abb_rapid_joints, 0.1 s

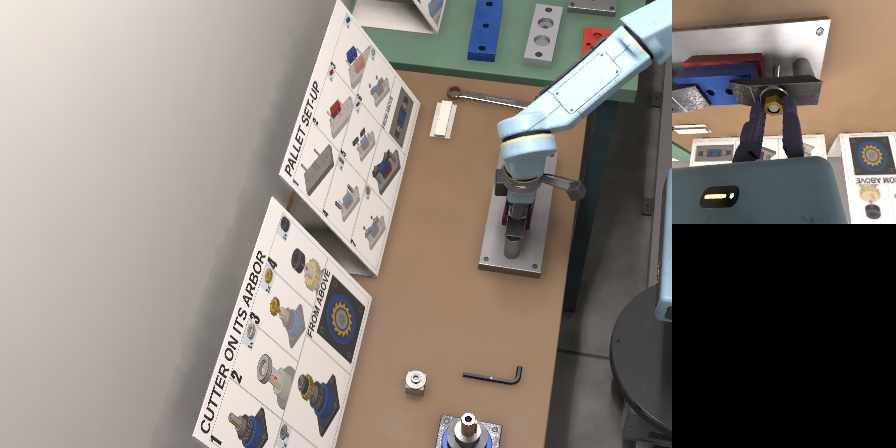R joints -6 19 30 102 -31 71 12, 461 226 112, 1 0 -100, -15 99 0, 21. Torso joints 444. Base. Camera 419 1350 1617, 19 -56 -81, -97 -22 -7
MoveAbsJ [-5.9,19.3,30.4,102.4,-31.2,71.4,12.2], vmax, fine, tool0;
g_MoveTo 20.6;
Set_torso [444.2];
Set_base [0.0,0.0,0.0];

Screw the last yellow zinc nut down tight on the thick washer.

MoveAbsJ [-10.2,19.1,24.6,101.5,-29.7,72.3,35.7], vmax, fine, tool0;
g_MoveTo 0.0;
Set_base [0.0,0.2,0.0];
